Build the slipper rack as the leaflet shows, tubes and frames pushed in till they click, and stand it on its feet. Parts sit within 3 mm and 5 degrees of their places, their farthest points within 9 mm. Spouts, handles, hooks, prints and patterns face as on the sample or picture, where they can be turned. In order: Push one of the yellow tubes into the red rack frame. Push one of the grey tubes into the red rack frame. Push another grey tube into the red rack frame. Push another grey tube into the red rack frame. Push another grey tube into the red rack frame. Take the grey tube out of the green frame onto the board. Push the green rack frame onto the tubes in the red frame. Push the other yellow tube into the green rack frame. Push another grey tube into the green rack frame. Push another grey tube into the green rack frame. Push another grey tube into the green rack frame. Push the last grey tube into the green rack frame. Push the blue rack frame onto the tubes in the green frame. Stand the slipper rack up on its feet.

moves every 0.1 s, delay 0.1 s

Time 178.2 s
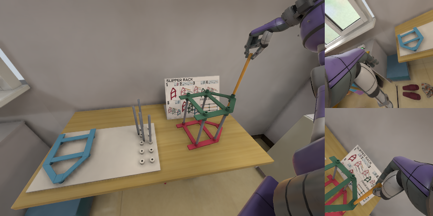C538 R596532384498600504447496585001t515535624i516558625m507545562r490543556e597525304 L373555209500600501556500417096t515512623i521394624m504394625r487393622e409563147 E466538

hold
R500501500
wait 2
Rt502514495i502486495m500500501
R500501500t503523490i504478490r500500501
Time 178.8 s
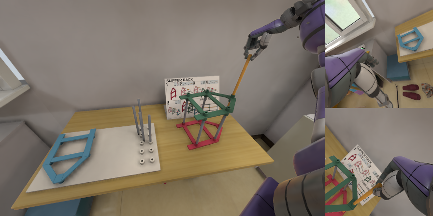C538 R596533384498600504447496585001t515535624i516558625m507545562r490543556e598526304 L373555209500600501556500417096t515512623i521394624m504394625r487393622e409563147 E466538

R500502499t503527488i505474488
R500504499
R501506500i505473487
R501507500r500500499
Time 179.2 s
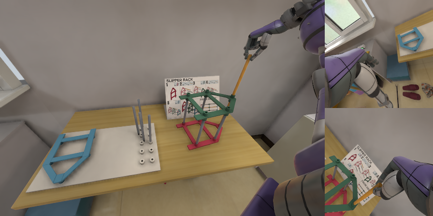C538 R596533384498600504447495585000t515537624i516558625m507545563r490543556e599526303 L373555209500600501556500417096t515512623i521394624m504394625r487393622e409563147 E466538

R501509500
R500511500
R501511501
hold
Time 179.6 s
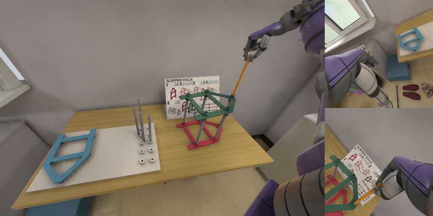C538 R596535383498600505447495585000t514538623i517558625m507545563r490543556e600527302 L373555209500600501556500417096t515512623i521394624m504394625r487393622e409563147 E466538

R501503501t504520491i503481490m500500499
Rt504517493i502484492
Rt503509497i501492497
R500500500t503505498i500495498
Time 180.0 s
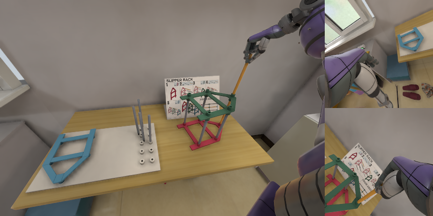C538 R596537383498600504447496585000t514543622i518551623m507545562r490543556e601527301 L373555209500600501556500417096t515512623i521394624m504394625r487393622e409563147 E466538

R499498498t502501500i499499500m500500502r500499502
R497496497t501492501i498507501m500499504r500499505
R498494497t501487502i498512502m500499507r500497507
R499491499t501488502i498512501r500498507
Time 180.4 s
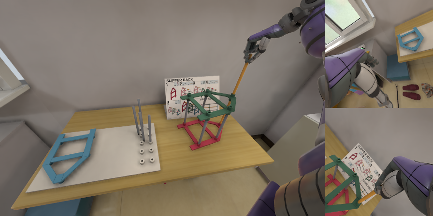C538 R596536383498600504448496585000t514541623i517554624m507545564r490542558e601527301 L373555209500600501556500417096t515512623i521394624m504394625r487393622e409563147 E466538

R500486500r500499505
R499481500m499500502r500500504
R500477500m499500502r500500502
R500478501m500500502
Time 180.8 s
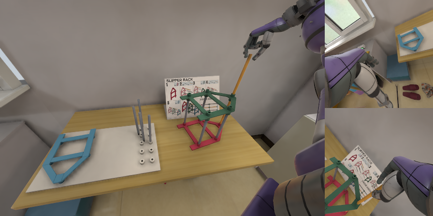C538 R595531382498600504448495585011t515529624i515565625m507544570r490540565e598526304 L373555209500600501556500417096t515512623i521394624m504394625r487393622e409563147 E466538

R500483500m500500502
R499489500m500500502
R500495500m500500502
Rm500500502
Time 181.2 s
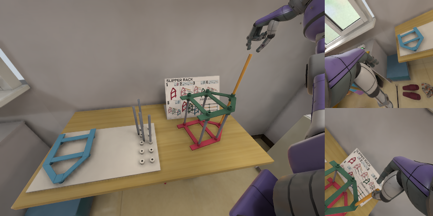C538 R595523382498600504448496585011t515528625i515566625m506544573r490540566e593521308 L373555209500600501556500417096t515512623i521394624m504394625r487393622e409563147 E466538

hold
hold
R500495500
R499488500
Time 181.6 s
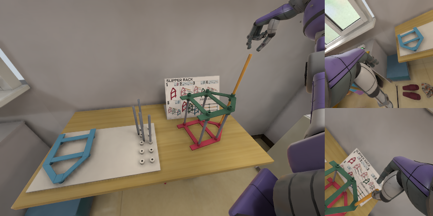C538 R595523382498600504448496585011t515528625i515566625m506544574r490540566e593521308 L373555209500600501556500417096t515512623i521394624m504394625r487393622e409563147 E466538

R495478499
R488475496
R474486492
R461502489e516523492
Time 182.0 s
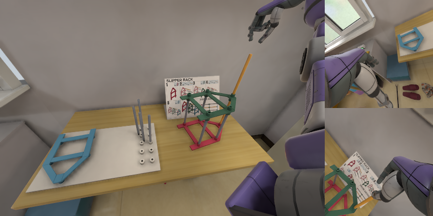C538 R590514381498600504448495585011t515528625i515566625m506544574r490540566e589517310 L373555209500600501556500417096t515512623i521394624m504394625r487393622e409563147 E466538

R455516487499501500500e524527485
R452524485
R452528485500501501500
R452529485500501501500
